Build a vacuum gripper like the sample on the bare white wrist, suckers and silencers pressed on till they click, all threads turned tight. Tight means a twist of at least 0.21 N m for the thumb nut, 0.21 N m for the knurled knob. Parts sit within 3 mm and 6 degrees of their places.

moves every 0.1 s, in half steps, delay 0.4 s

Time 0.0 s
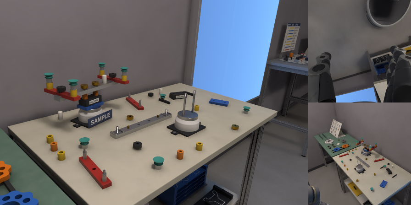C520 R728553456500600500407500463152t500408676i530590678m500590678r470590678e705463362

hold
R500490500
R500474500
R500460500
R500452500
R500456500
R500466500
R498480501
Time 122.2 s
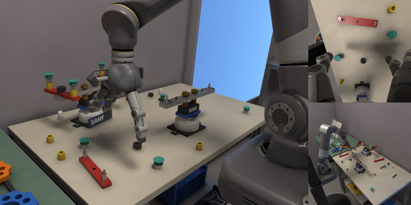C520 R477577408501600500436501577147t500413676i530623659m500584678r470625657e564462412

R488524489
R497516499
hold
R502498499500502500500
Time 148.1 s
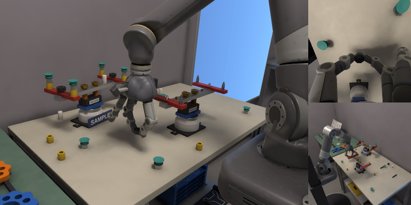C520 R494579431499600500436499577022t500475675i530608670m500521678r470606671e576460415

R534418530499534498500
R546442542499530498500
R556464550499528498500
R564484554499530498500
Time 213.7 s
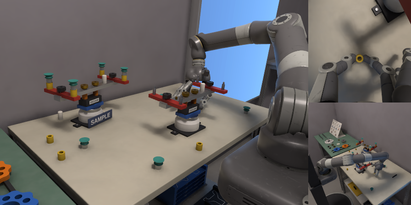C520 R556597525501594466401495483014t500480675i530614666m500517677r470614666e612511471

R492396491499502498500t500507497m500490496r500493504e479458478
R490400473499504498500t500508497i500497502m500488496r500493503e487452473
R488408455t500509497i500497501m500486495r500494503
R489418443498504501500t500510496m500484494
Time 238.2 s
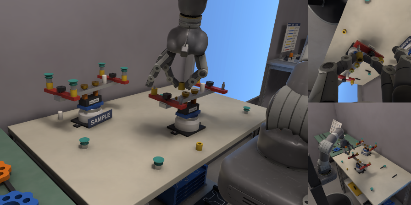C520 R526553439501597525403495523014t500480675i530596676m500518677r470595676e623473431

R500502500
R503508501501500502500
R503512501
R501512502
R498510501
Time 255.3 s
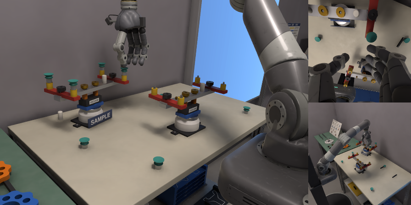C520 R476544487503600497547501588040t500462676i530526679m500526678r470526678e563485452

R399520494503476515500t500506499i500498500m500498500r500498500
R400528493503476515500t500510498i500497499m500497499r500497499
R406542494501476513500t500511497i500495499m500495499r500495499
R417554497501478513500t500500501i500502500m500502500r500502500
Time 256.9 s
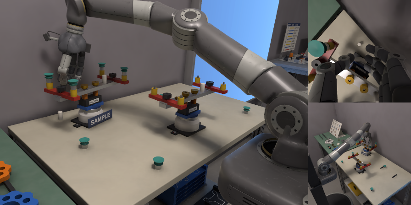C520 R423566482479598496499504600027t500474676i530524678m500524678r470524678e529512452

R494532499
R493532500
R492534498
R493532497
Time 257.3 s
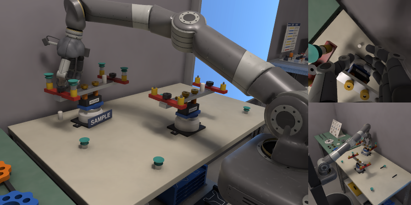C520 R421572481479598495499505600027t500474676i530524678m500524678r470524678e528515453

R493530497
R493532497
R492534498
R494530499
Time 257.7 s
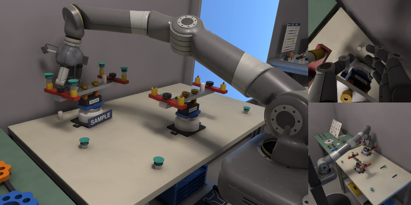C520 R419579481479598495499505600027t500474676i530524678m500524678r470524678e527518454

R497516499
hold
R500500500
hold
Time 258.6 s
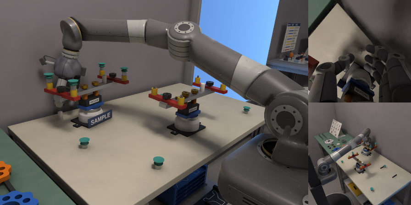C520 R417588481479598495499505600027t500474676i530524678m500524678r470524678e526522454

R493530497e496516500
R497520499e498508501
R498510501e500504500
Re501504502
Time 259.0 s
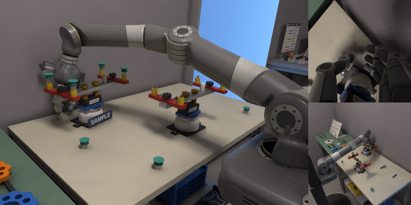C520 R416596480479598495499505600027t500474676i530524678m500524678r470524678e525526455

hold
hold
Rt500504500i500496500m500496500r500496500
Rt500505500i500495500m500495500
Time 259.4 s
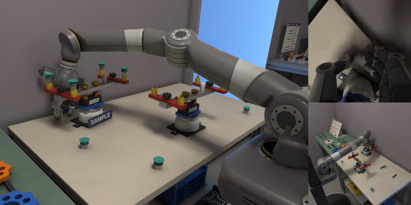C520 R415598480479598495499505600027t500474676i530524678m500524678r470524678e525527455

Rm500495500r500495500
Rt500505500i500495500m500495500r500495500
Rt500505500i500495500m500495500r500495500
Rt500505500i500495500m500495500r500495500
Rt500499500i500495500m500499500r500495500
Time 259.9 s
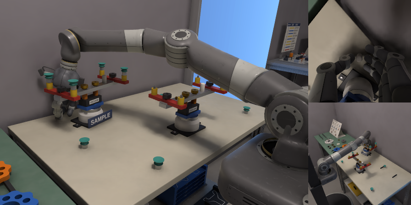C520 R415598480479598495499505600020t500477676i530520678m500520678r470521678e525527455

Rt500499500i500495500m500500499r500495500
Ri500495500r500495500
Ri500495500r500495500
Ri500495500r500495500
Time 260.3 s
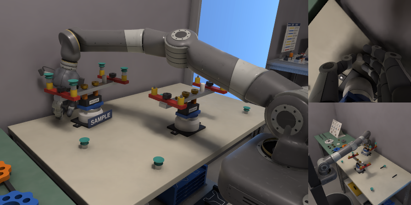C520 R415598480479598495499505600015t500480676i530516678m500518679r470516678e525527455

Rt500502499i500500499r500500499
Rt500510496i500497498m500495498r500497498
Rt500519492i500493496m500490496r500494496
R502496499t500523490i500490496m500487496r500490496
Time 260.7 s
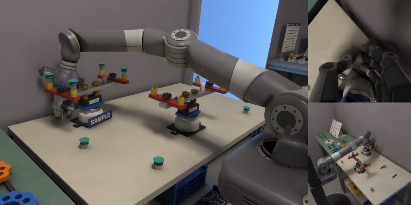C520 R415598480479598495499505600017t500479676i530510678m500519678r470510678e525527455

R503486501t500519492m500485495
R506474501t500515493i500495498m500480493
R508468502t500513494i500497499m500476491r500497499
R508466502
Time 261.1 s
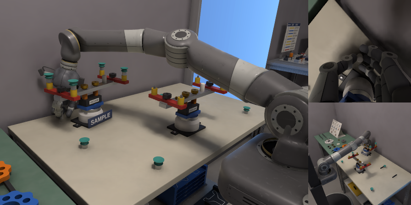C520 R416597480479598495499505600012t500486673i530503675m500521679r470504675e525527455

R506468501
R506470501t500513495i500499500m500475491r500499500
R507468500
R508468502
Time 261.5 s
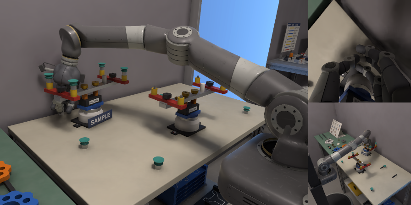C520 R417592481479598495499505600011t500489673i530499673m500523680r470499673e526523455

R508468502
R506468501i500499500m500474490r500499500
R507468500
R507470500e503490498
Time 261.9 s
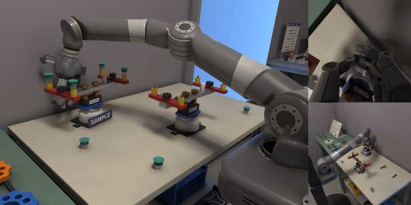C520 R419584481479598495499505600011t500488674i530498673m500523680r470498673e527520454

R507468503502500499500e502492496
R507468503
R508464502
R513456501500502500500
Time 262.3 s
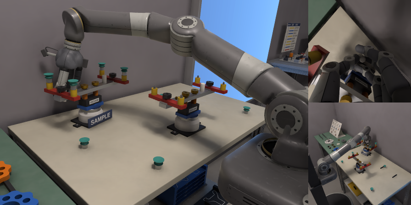C520 R420577481479598495499505600011t500488674i530497673m500523680r470497673e528517454

R520442501500512500500
R532430498500524500500i500499500m500473489r500499500
R552426495502532499500
R570430491502536499500e580432510
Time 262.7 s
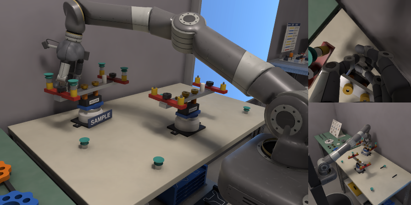C520 R421570482479598496500504600011t500488674i530497673m500523680r470497673e529513452

R586442485500536500500
R593456483500536500500
R597468478501536497500
R599478477501536497500e596442486
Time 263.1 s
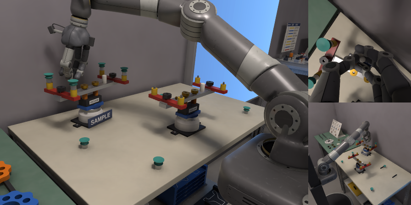C520 R430555481478598501519503598011t500488674i530496673m500523680r470496673e542500453

R601484475499536498500e595450481
R602490477499536498500t500513495m500472488e590450470
R601494475498536497500e585452462
R600496474498536497500e581456455
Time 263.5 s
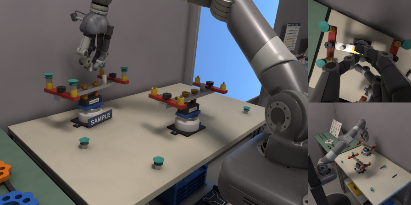C520 R454546476480597509549502587011t500488674i530496673m500523680r470496673e565485452

R601500475500536496500e578458447
R602502474501536497500e580472458
R598502475499534498500e582490476
R597500478498534497500e578498481
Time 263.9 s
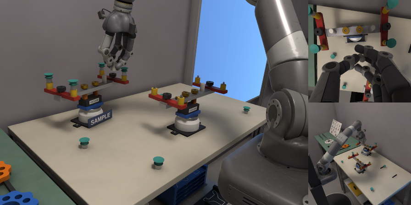C520 R473544472483598514568502573011t500487675i530496673m500522679r470496673e585474444

R597502478498536497500e574496471
R598508475500536496500e573496465
R595520477500534496500e567500467
R585532481498534497500
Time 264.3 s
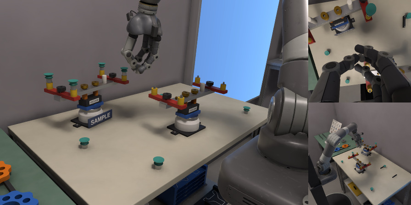C520 R495545466487597519585501552011t500487675i530496673m500522679r470496673e603470436

R564544485498530497500
R540552488499524498500
R518548495499516498500
R506536498499510498500
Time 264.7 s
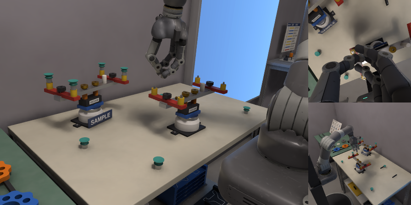C520 R519549461495598521597500524011t500487675i530496673m500522679r470496673e619470429

R500518500i500499500m500472488r500499500
hold
hold
hold
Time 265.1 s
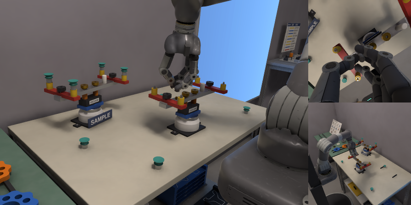C520 R524558459498598521599499512011t500487675i530496673m500522679r470496673e620470428

R494502499503500486500
R489504498504502473500
R488502496504502481500
Rt500514495m500471488
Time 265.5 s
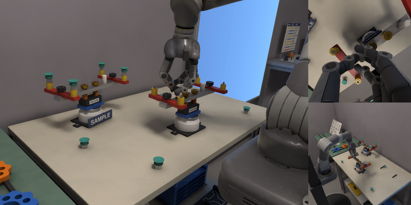C520 R524560459499598521599499511011t500487675i530495673m500522679r470495673e620470428

hold
hold
hold
Rt500516493i500499500m500471487r500499500
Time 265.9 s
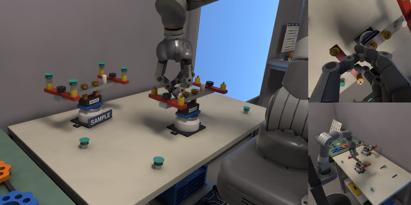C520 R523560459512597523599486509011t500487675i530495673m500521679r470495673e608465424

R501502502499500503500
R501504502498500508500
R503506501498500511500
R503508501
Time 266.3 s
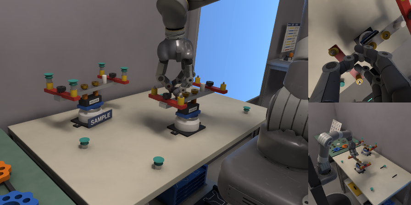C520 R523560459511597523599486509011t500486676i530495673m500521679r470495673e608465424

R500510500
R497512499
R500510500
hold
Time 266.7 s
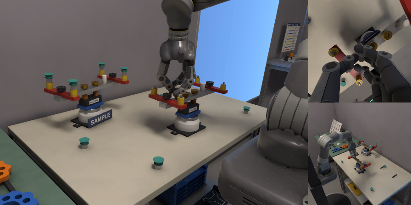C520 R523562459506597522599492510011t500486676i530494673m500521679r470494673e613467426

hold
R500504500
R500508500
R500512500
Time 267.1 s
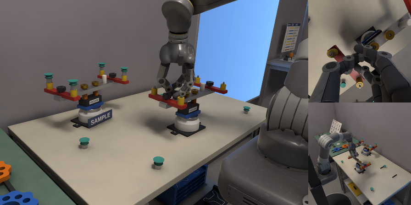C520 R523563459506597522599492509011t500486676i530494673m500521679r470494673e612467427

R500516500
hold
Rt500522489m500479494
R502506499
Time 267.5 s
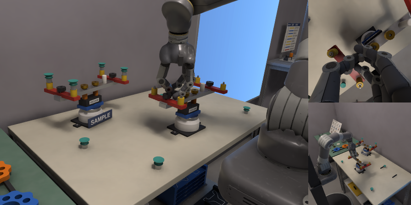C520 R523564459506597522599492509011t500487675i530494673m500521679r470494673e612467427

R502500499
R503498501
Rt500520490m500476493
hold
hold
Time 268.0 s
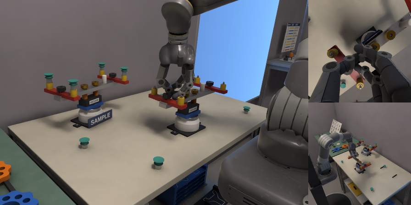C520 R523564459506597522599492509011t500488675i530494673m500523680r470494673e612467427

Rt500511495m500488497
Rt500501500m500500499
Rt500499500i500502500m500502500r500502500
R502502499501498502500t500498499i500503500m500503499r500503500
Rt500497499i500505500m500504500r500505500
R503500501502500499500t500492499i500515502m500506499r500515502
Rt500482500i500525504m500511499r500521503
R499498498t500483500i500523504m500506499r500519504
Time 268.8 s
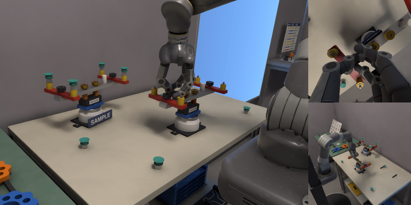C520 R523564459506597523599492510016t500486676i530495673m500525680r470496673e612467427

R498488497498500501500t500491500i500519503m500500499r500519503
R500476496t500498501m500495500
R498468494i500506501m500494499r500509501
R497466492r500504501
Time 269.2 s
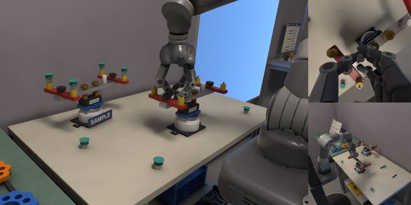C520 R523564459506597523599491510037t500472675i530516676m500533679r470514675e612467426

R498480494t500501500
Rm500499500
R500500500
hold
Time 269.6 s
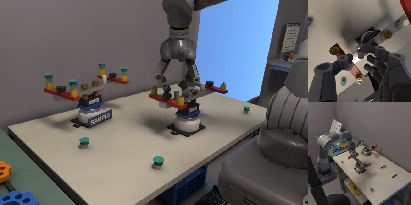C520 R523557458505597523599492510034t500470676i530526678m500528678r470526677e614467425

Ri500501501r500501500
Rt500491503i500515504m500509503r500513503
Rt500470507i500541504m500530506r500546504
Rt500449504i500574493m500550503r500578491
